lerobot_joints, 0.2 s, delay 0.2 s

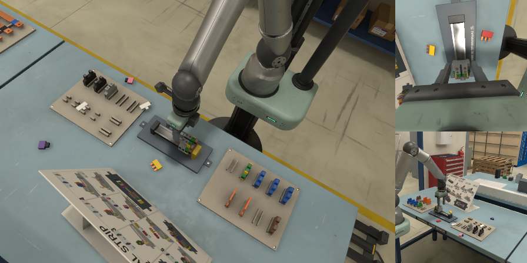R joints 46 19 34 123 -15 42 -93, 428 -117 102, 0 0 -100, -100 0 0, 51. Torso joints 474. Base. Camera 816 75 840, -48 -17 -86, -51 85 12
{"j1.pos": 46.4, "j2.pos": 18.5, "j3.pos": 33.7, "j4.pos": 123.1, "j5.pos": -15.0, "j6.pos": 42.3, "j7.pos": -92.8, "grip.pos": 46, "t1.pos": 474.4, "forward.pos": 0.0, "left.pos": 0.0, "turn_left.pos": 0.0}

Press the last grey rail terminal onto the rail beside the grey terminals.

{"j1.pos": 55.2, "j2.pos": 20.3, "j3.pos": 31.3, "j4.pos": 117.4, "j5.pos": -14.3, "j6.pos": 46.0, "j7.pos": -105.3, "grip.pos": 46, "t1.pos": 474.4, "forward.pos": 0.0, "left.pos": 0.0, "turn_left.pos": 0.0}
